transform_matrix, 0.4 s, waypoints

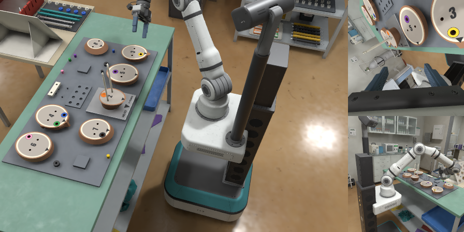R 495 -215 212, -12 83 -55, -33 -56 -76, 80. Base. Camera 4 1051 1293, 14 -59 -79, -96 -26 3
matrix: 0.936 -0.332 -0.119 0.495 -0.092 -0.556 0.826 -0.215 -0.341 -0.762 -0.551 0.212; gripper: 0.080
base: 0.000 0.000 0.000

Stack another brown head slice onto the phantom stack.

matrix: 0.958 -0.263 0.115 0.482 -0.205 -0.348 0.915 -0.285 -0.200 -0.900 -0.387 0.193
